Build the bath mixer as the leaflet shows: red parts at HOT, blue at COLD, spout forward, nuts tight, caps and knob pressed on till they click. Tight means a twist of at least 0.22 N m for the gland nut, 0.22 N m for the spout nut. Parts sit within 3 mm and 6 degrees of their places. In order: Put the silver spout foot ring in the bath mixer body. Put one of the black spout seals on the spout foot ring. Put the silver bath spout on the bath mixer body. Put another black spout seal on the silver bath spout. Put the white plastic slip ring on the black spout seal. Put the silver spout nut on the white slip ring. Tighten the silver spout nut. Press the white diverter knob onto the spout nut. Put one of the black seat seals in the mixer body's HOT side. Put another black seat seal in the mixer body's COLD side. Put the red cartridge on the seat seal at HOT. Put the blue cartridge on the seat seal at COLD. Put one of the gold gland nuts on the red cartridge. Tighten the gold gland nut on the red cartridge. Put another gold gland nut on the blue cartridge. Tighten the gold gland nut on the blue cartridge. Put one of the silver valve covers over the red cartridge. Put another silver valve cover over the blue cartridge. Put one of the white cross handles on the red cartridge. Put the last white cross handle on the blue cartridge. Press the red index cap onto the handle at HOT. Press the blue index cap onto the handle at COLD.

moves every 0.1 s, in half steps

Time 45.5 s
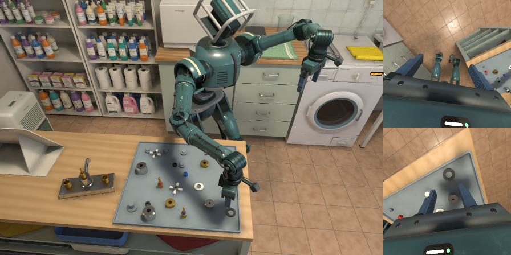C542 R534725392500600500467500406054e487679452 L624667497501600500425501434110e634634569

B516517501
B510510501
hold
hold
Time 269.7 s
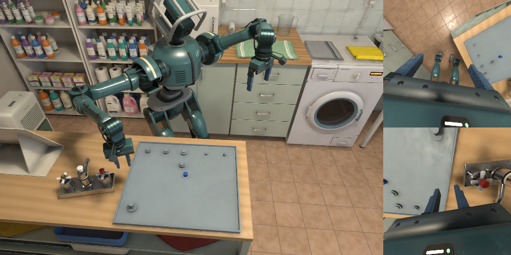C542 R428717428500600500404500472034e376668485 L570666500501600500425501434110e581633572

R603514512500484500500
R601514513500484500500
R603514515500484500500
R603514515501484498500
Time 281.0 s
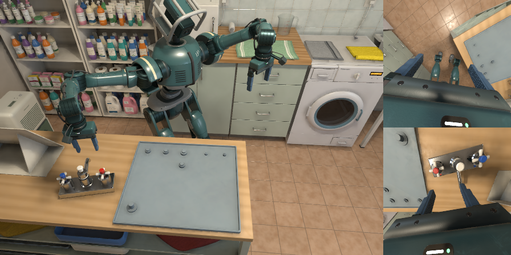C542 R392696432500600500401500487061e368659501 L570666500501600500425501434110e581633572

hold
hold
hold
hold
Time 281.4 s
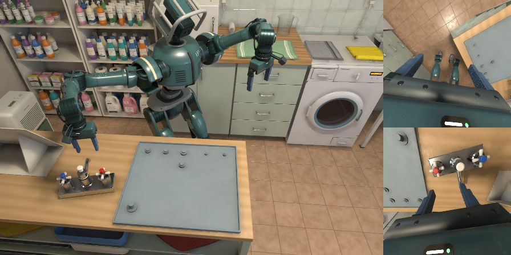C542 R392696432500600500401500487061e368659501 L570667500501600500425501434110e581633572

hold
hold
hold
hold
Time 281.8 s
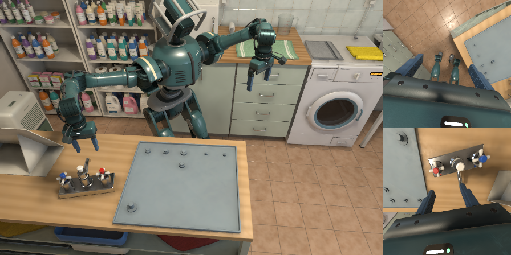C542 R392696432500600500401500487061e368659501 L570667500501600500425501434110e581633572

done
